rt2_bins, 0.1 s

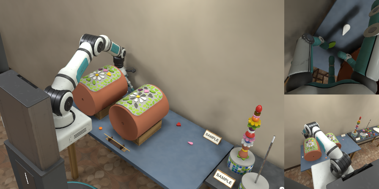R 699 236 33, 0 1 -100, -97 24 0, 34, tips 0 -25 132, 113 -37 129, 15 20 132, -15 20 133, -113 -37 129. Base. Camera -557 -982 1298, 62 50 -61, 65 -76 4

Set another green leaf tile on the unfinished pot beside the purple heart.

0 128 128 124 128 128 128 206 128 131 128 128 128 128 126 127 128 129 126 128 128 128 128 128 128 128
